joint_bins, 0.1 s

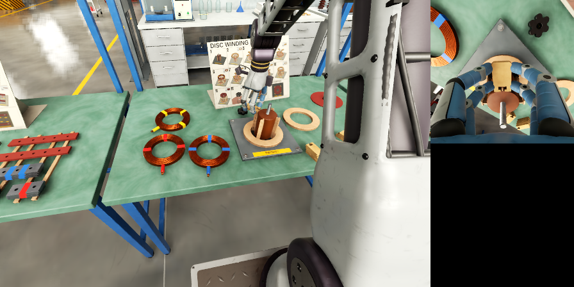R joints 7 30 98 0 52 39, 848 -68 974, 0 0 -100, 69 -72 -1, 26, tips 19 -22 146, 18 20 146, -18 21 146, -18 -21 146. Torso joints 402. Base. Camera 294 176 1374, 68 -12 -72, -17 -99 0

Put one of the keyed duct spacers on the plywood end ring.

128 128 128 128 128 128 22 128 128 128 128 128 128 128 128 128 128 128 128 128 128 128 128
